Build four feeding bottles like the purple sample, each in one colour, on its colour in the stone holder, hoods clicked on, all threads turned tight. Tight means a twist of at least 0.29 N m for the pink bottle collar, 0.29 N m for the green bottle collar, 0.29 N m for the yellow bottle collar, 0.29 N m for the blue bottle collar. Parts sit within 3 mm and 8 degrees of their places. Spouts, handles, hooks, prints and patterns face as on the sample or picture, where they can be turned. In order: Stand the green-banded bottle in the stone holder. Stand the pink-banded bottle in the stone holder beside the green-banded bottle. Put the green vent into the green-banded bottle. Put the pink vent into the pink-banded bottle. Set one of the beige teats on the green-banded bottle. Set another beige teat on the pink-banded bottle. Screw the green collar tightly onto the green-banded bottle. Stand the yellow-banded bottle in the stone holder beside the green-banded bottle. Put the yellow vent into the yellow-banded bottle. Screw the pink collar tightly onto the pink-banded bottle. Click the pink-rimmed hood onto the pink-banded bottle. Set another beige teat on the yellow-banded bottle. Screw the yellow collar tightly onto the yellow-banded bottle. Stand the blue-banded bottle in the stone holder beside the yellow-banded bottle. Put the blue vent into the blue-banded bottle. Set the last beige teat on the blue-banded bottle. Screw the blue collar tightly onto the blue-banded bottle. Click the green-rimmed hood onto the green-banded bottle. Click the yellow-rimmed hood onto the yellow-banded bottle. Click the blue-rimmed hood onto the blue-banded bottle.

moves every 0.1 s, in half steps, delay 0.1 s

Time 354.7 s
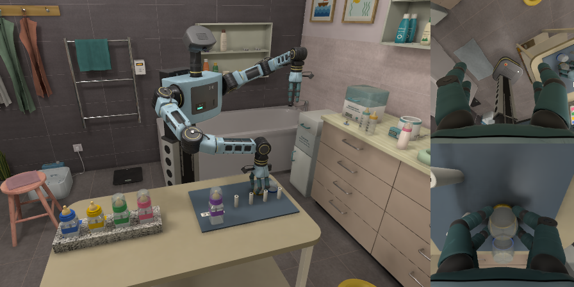C526 R551686512500600500473500596028t518479631i519523631m481524631r481478631e474621509 L606602606500600500478500402112t519566631i519434631m481434631r481566631e580574673

R497486499r500514496
R492472497
R484456494
R467442488
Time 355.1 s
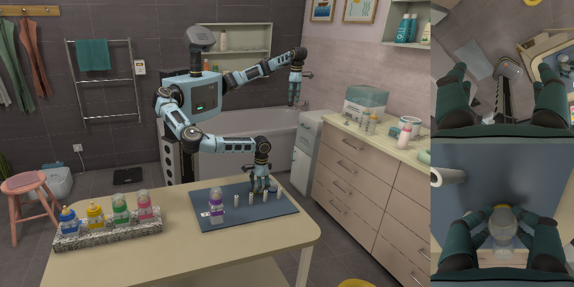C526 R550683512501600500472500596027t519479630i519523631m481524631r481478631e474621509 L606602606500600500478500402112t519566631i519434631m481434631r481566631e580574673

R444428480
R414424467t500509497i500485495m500482494r500516494
R385424453t500511497i500483495m500480494r500518494
R359432444i500481494m500479493r500520493
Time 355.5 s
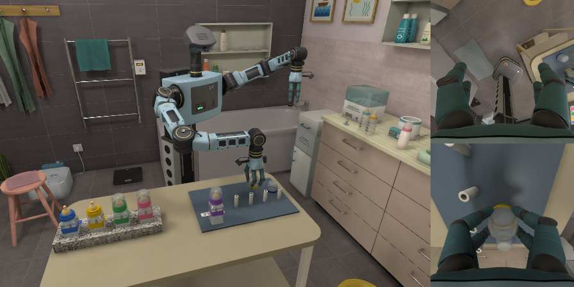C526 R542673508501600500473501596027t519479630i519522631m481524631r481478631e466618503 L606602606500600500478500402112t519566631i519434631m481434631r481566631e580574673

R344440440501498502500t500512496i500481493
R337448436
R334454435
R334456435501498502500
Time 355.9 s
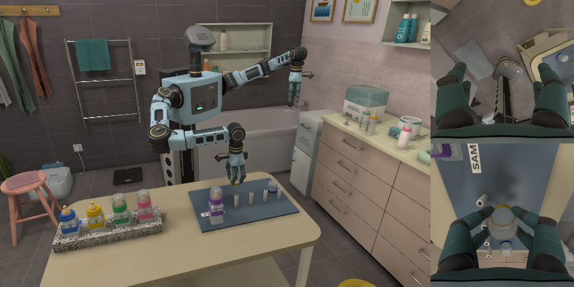C526 R518663499502600499472501596026t519480630i519522630m481523631r481478631e444614495 L606602606500600500478500402112t519566631i519434631m481434631r481566631e580574673

R334456435
R334456435501498502500
R332456436
R334456435501498502500
